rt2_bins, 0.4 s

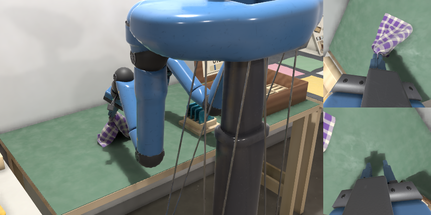R 568 -173 926, 31 0 -95, 73 -64 23, 34. L 456 158 960, 50 0 -87, -75 -50 -43, 3. Base. Camera -880 863 1678, 74 -53 -42, -59 -81 -1

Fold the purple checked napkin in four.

0 128 133 128 126 129 133 162 128 128 128 128 128 128 245 128 128 128
